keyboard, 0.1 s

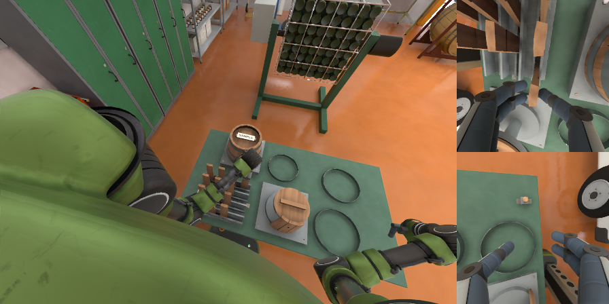R 694 739 -11, 11 94 -33, -26 -30 -92, 59, tips 0 -39 145, 12 37 146, -12 37 146. L 106 820 329, -6 98 -21, 27 22 94, 17, tips 0 17 145, 12 -17 146, -12 -16 147. Base. Camera 1004, 0 86 51, 100 0 0

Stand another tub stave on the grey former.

L> x8 thumb 0 -2 0 index 0 2 0 middle 0 3 0
